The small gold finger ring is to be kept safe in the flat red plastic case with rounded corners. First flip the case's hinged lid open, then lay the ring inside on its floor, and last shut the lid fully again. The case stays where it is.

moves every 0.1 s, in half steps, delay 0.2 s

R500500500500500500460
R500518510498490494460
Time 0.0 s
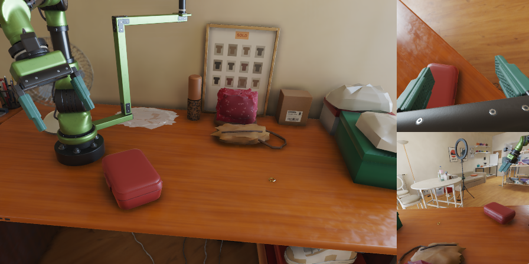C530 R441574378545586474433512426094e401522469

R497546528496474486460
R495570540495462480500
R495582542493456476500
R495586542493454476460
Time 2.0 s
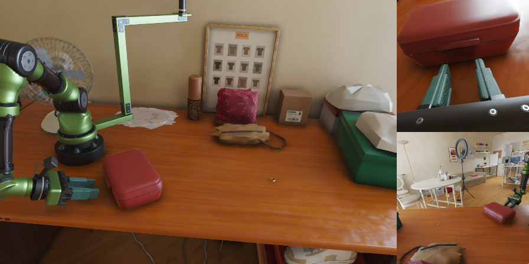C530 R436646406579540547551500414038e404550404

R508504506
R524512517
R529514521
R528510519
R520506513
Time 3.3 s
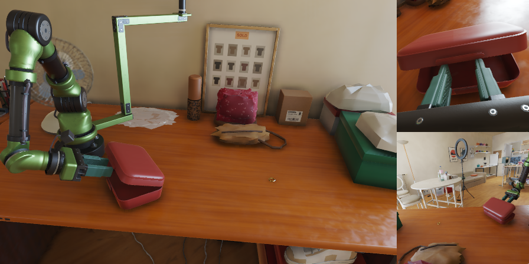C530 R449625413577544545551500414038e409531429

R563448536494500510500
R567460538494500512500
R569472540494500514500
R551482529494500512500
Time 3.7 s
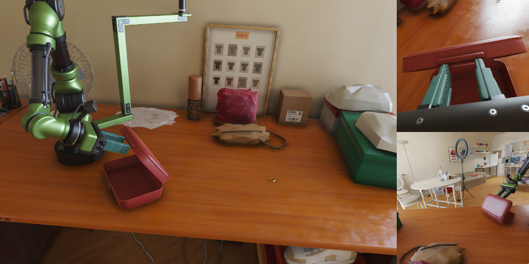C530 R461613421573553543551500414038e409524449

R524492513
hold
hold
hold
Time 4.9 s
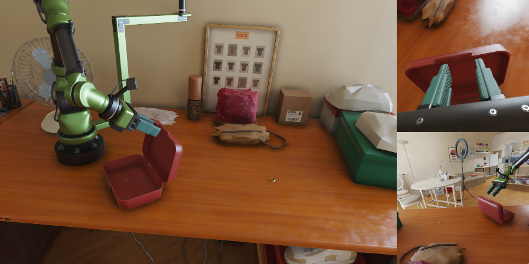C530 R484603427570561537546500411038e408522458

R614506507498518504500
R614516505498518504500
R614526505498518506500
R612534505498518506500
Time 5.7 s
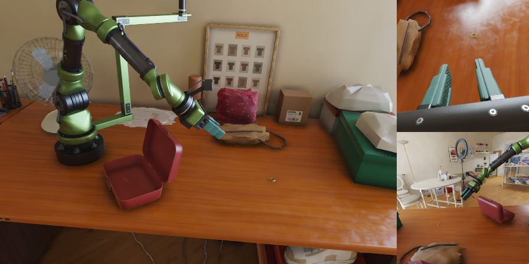C530 R532609430572567518523502403038e433530446

R598564503498518504500
R594570502498518504500
R590574502498518506500
R586578502498518506500
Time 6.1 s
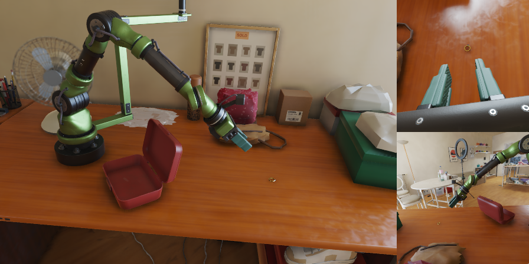C530 R554621432571570509510502401038e452542447

R580584504498516504500
R570588502498512502500
R552578501498508502500
R534560499
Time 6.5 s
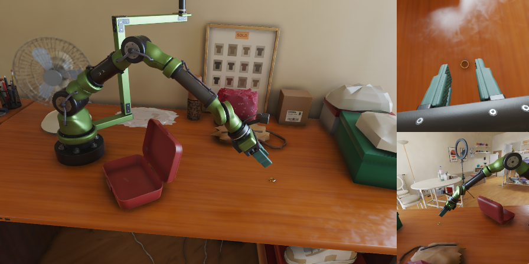C530 R572638433569573500499501400038e469560454

R518534498
hold
hold
hold
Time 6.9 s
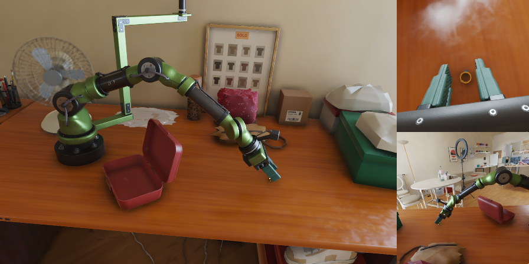C530 R578648433568573498496501400038e474569456

hold
R500502500
R500506500498500500500
R500508500
R500510500
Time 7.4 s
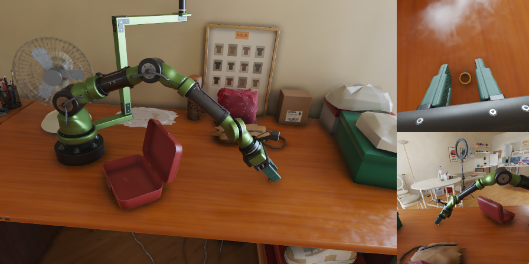C530 R578649433568573497496500400038e474569456

R500510498500498500500
R500510500
R500510500
R500510500
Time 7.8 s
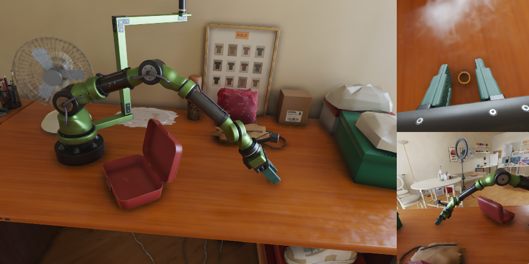C530 R578651433568573498497500400038e475570455

R500508500
R500500500
hold
hold
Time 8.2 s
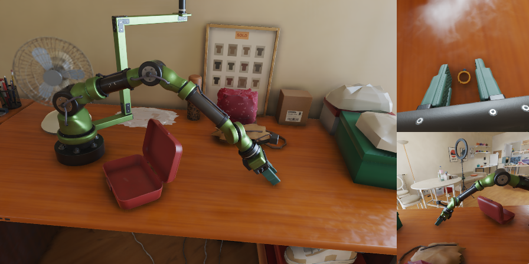C530 R578652433568573498497500400038e475571454

hold
hold
hold
R500500500500500500478
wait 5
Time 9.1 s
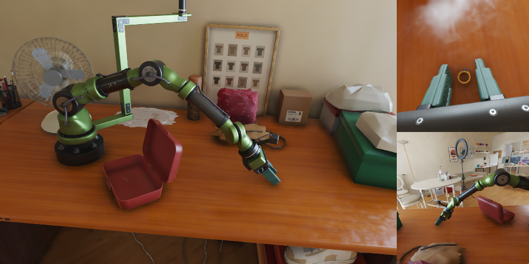C530 R578652433568573498497500400029e475571455

hold
R500500500500500500495
R494488498
R480460497
R462432495
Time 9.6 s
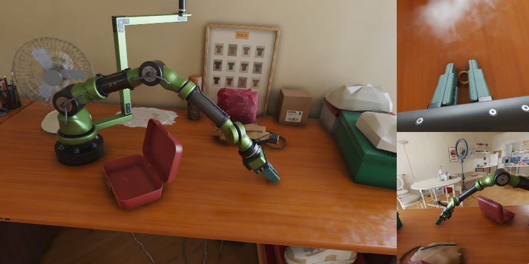C530 R578651433568573498497500400020e474570454

R442418494500496502500
R426414492500492502500
R416416492500486504500
R410420492498482504500
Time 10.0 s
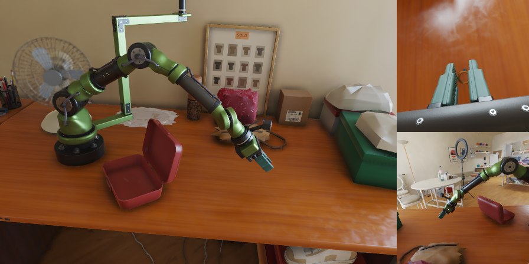C530 R566634432568573499500499400020e464552453

R406426494498480504500
R402430493500480504500
R400434491500480506500
R396438491500482506500
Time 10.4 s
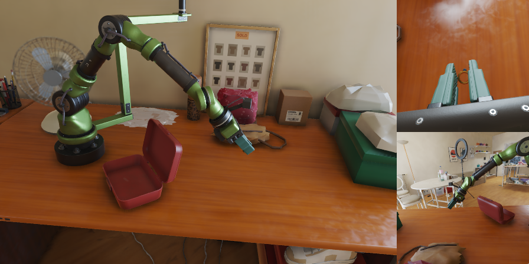C530 R546618430566574507513498401020e446536451

R392444489500482504500
R390450489500480504500
R388456489500480506500
R384464489500480506500
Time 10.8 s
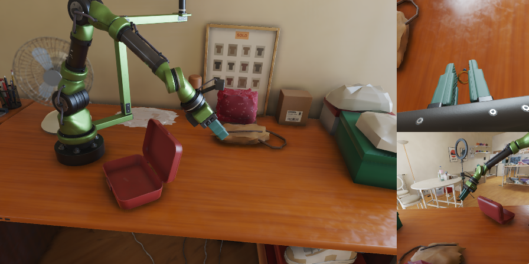C530 R524605428563576516526498403020e427527453

R382476489500480504500
R380488487500482504500
R380504487498482506500
R382522489498480506500
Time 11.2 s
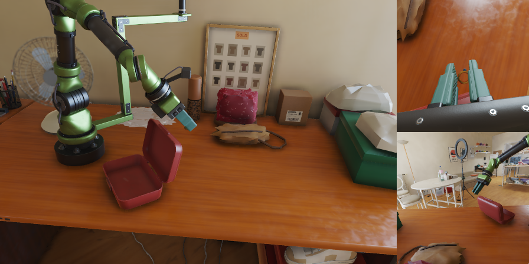C530 R499600425558578523539498408020e411523458

R388546489500480504500
R398566489500480504500
R412582492500482506500
R426596492500482506500
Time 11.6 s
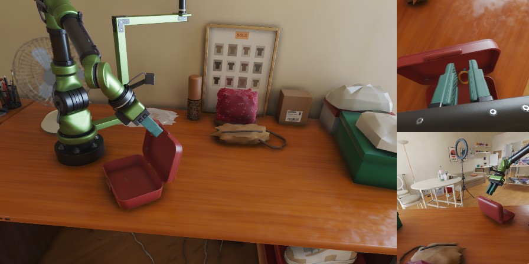C530 R475608423553579530551498414020e406522459

R442606494500486504500
R456602495498490502500
R468584495
R480558497
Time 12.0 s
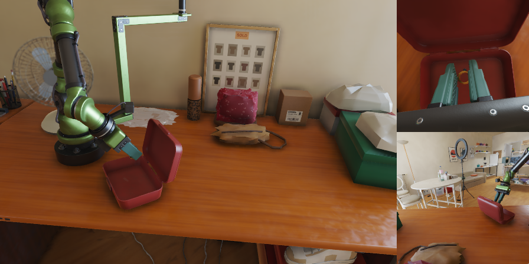C530 R462630422547581535560500420020e415525448

R490528500
hold
hold
hold
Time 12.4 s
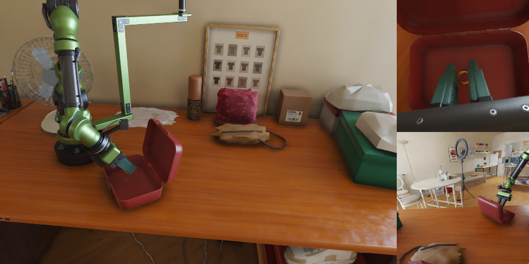C530 R460637421547581535560499420020e419527443

hold
R502524498502500500500
R504548498
R502554500
R500544500500498500500
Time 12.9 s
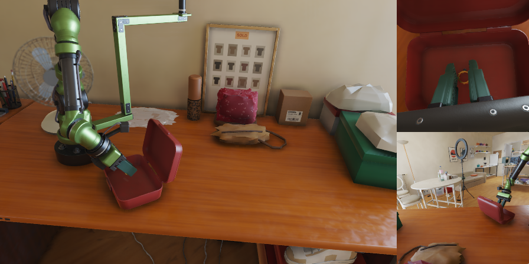C530 R460642421547581536561500420020e423529439

R500534500
R500524498
R500512498
hold
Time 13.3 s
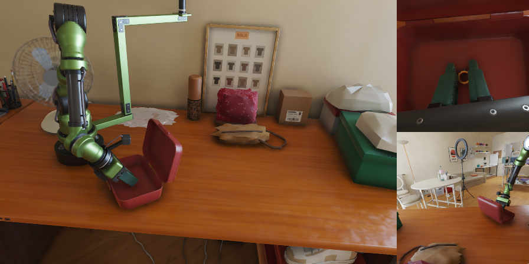C530 R460650421547581537561500421020e427533432

hold
R500500500500500500525
hold
hold
hold
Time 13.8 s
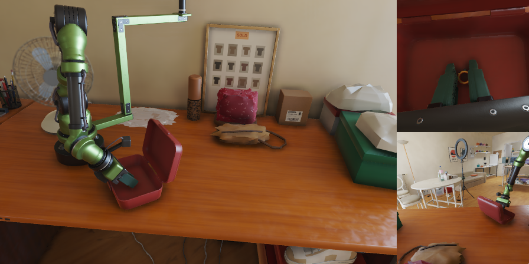C530 R460651421547581536561500421020e428533432

hold
hold
R500494502
R504464502
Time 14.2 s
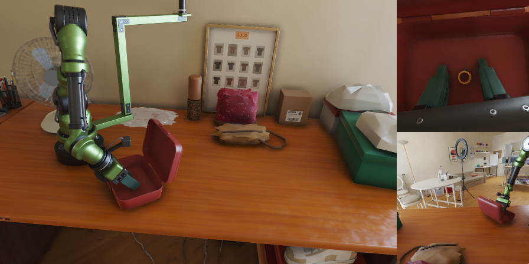C530 R460651421547581536561500421045e428533432

R508432504498496500500
R512416506486478496500
R516416510476460489500
R520422513468446487500
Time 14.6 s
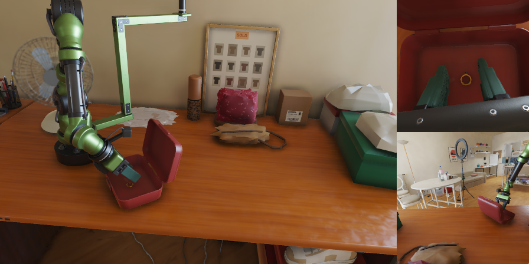C530 R462639422545582536566496425045e421527442

R522428513464440485500
R524432513464436485500
R526434515464436485500
R532434517462438485500
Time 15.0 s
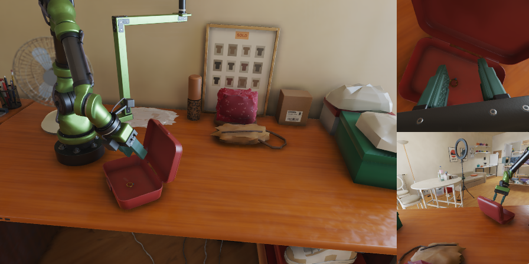C530 R466622424539586533589473464045e410523455

R536436519462438485500
R541444523464438485500
R547454527466440485500
R551474527472452489500
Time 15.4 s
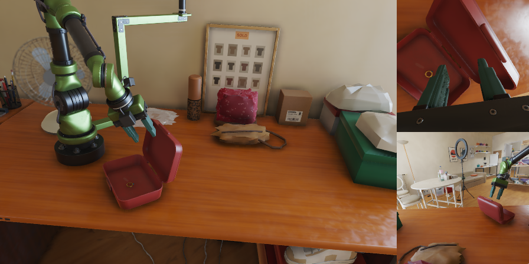C530 R474609429535590525590460516045e403522463

R549494527480466491500
R530502517490482496500
R510500506
hold
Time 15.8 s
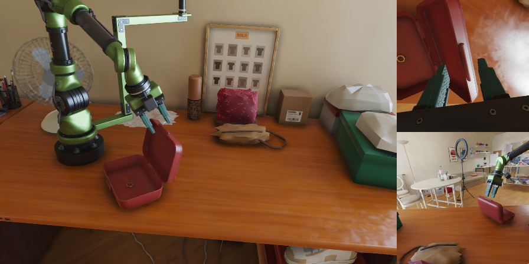C530 R483606434534592520579460546045e404522463

R500500500
R502506500
R510530506
R518554512500500498500
R522566515
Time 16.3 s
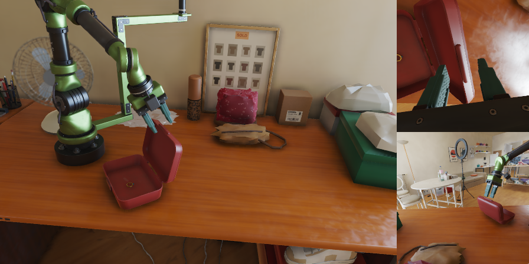C530 R483607434535592520579460546045e406522462

R522562515
R516540510
R504516502
R484494490
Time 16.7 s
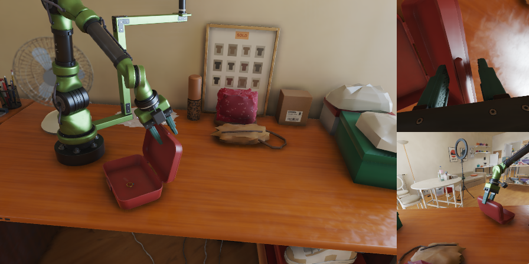C530 R488620437535591521579459546045e413523458

R465480479
R453476473
R447480469
R443488467
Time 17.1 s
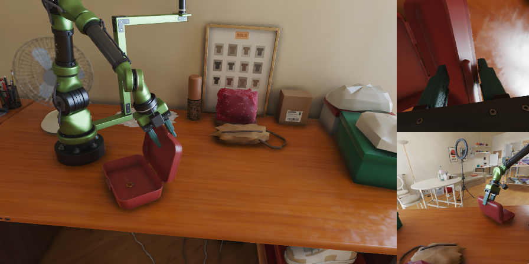C530 R483618434536591520579459546046e409522460

R439498464502500498500
R433508462504500494500
R429514460506500488500
R433522462515500478500
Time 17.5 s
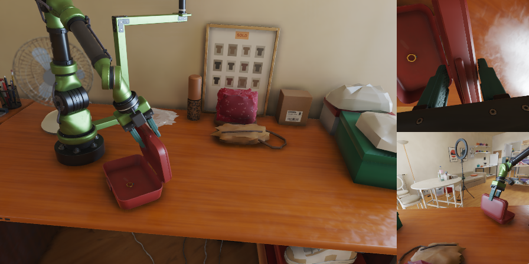C530 R471616427537590521578457546045e404522462

R439530466521498469500
R447538469523498461500
R455544473521500459500
R463548475517500462500
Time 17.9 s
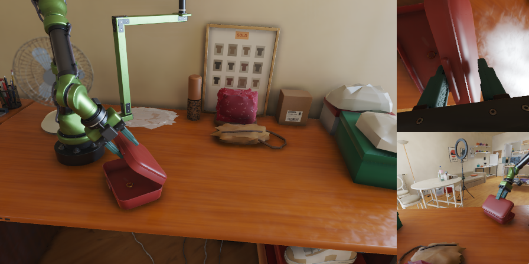C530 R457621419553579532568438539045e410523452

R469550479515500470500
R474546485508498482500
R482542492502498494500e516534442
R490536496
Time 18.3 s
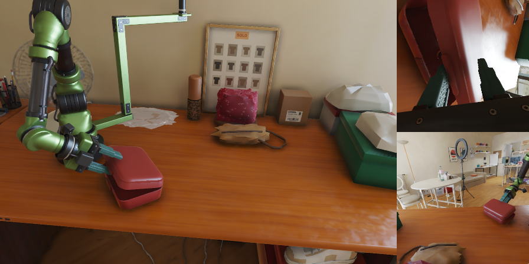C530 R449632414571558541550418528045e417533428

R496530500
R500528500
R500524500
R500516500
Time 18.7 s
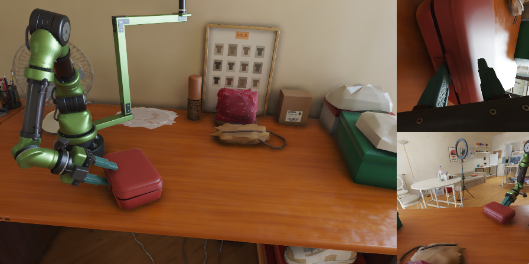C530 R447639413571557541549418529046e419537421

hold
hold
R496502500498500504522
R492492496498500506500
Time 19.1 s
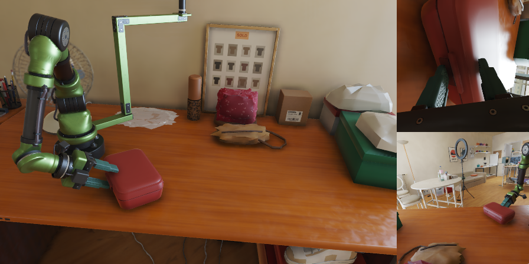C530 R447640413572555542547416528048e419538419

R476470485496500510500
R461448475492498514500
R453442471492498514500
R455446475494500512500
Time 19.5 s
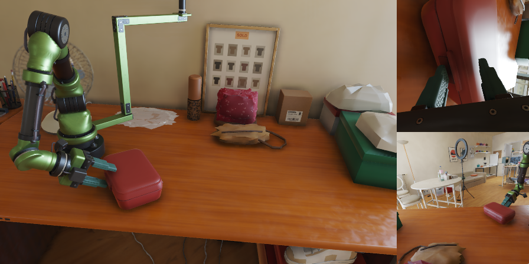C530 R444636411570559541551419530062e417533426

R470466483496500508500
hold
hold
hold
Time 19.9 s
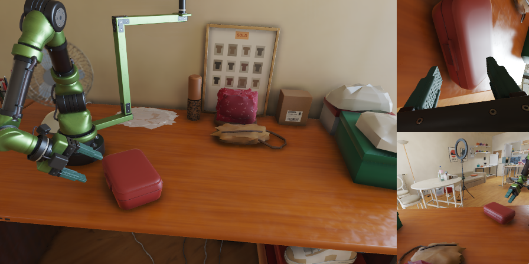C530 R436627407565566538557425533070e413529433

hold
hold
hold
hold
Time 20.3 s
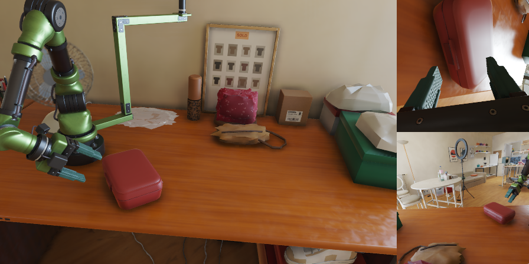C530 R436627407565566538557425533070e413529433

hold
hold
hold
hold
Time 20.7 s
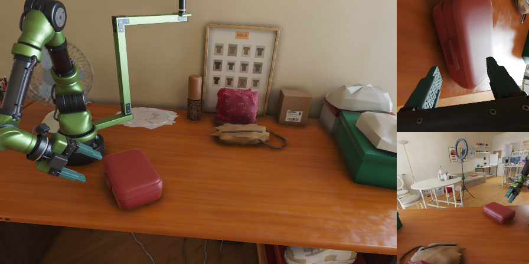C530 R436627407565566538557425533070e413529432

done
